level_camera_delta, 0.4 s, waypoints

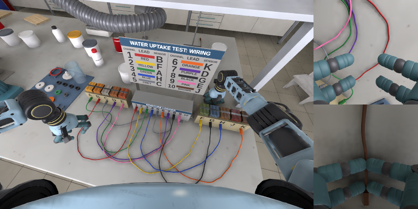R 348 653 454, 0 100 1, 100 0 -8, 0, tips 19 -6 108, 19 7 108, -19 9 108, -19 -8 108. L -337 514 196, 0 100 0, -82 0 -57, 28, tips 19 22 109, 19 -22 109, -19 -22 109, -19 22 109. Base. Head 0 56. Camera 644, 0 83 56, 100 0 0

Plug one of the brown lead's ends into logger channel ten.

R501496500500499500500t500505497i500492495m500492496r500507496 L501500500500500500500t500500500i500500500m500500500r500500500 B501500500
